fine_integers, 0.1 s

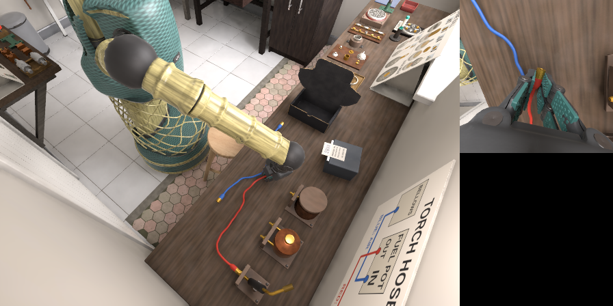R 787 -385 38, -18 15 -97, 69 -69 -23, 15. Base. Camera 805 -814 889, -20 47 -86, 93 37 -2
78717,-38525,3754,-27013,-11271,1543,1511,0,0,0

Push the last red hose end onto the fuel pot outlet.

78676,-39911,5526,-27948,-10198,1563,22,-1,1,-1
